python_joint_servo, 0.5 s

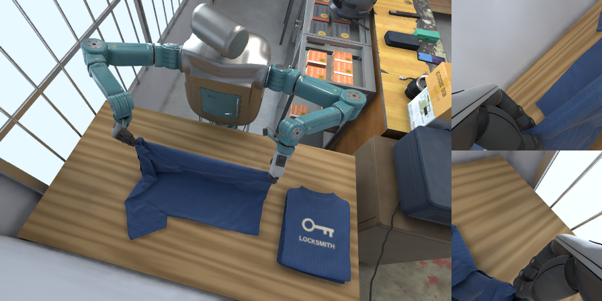R joints 131 59 -112 113 92 -92 133, 484 -296 177, 1 41 -91, 17 -90 -41, 0, tips 11 41 125, 21 47 125, 1 51 125. L joints 124 73 -104 128 69 -71 59, 485 296 178, -1 0 -100, -100 0 1, 2, tips 17 -33 125, 22 -50 126, 7 -50 125. Torso joints 227. Base. Camera 897 173 1045, -48 -8 -87, -24 97 4
right.servo_j([2.283, 1.028, -1.962, 1.978, 1.607, -1.614, 2.320])
right.gripper.move(0.000)
right.move_thumb(0.011, 0.041, 0.125)
right.move_index(0.021, 0.047, 0.125)
right.move_middle(0.001, 0.051, 0.125)
left.servo_j([2.157, 1.281, -1.814, 2.240, 1.205, -1.247, 1.031])
left.gripper.move(0.002)
left.move_thumb(0.017, -0.033, 0.125)
left.move_index(0.022, -0.050, 0.126)
left.move_middle(0.007, -0.050, 0.125)
torso.move(0.227)
base.move(0.000, 0.000, 0.000)

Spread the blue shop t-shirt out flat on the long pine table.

right.servo_j([2.196, 1.104, -1.995, 2.078, 1.621, -1.595, 2.354])
right.move_thumb(0.020, 0.081, 0.102)
right.move_index(0.017, 0.022, 0.110)
right.move_middle(0.005, 0.038, 0.118)
left.servo_j([2.068, 1.336, -1.855, 2.340, 1.183, -1.267, 1.072])
left.gripper.move(0.000)
left.move_thumb(0.021, -0.077, 0.102)
left.move_index(0.018, -0.023, 0.110)
left.move_middle(0.005, -0.037, 0.118)
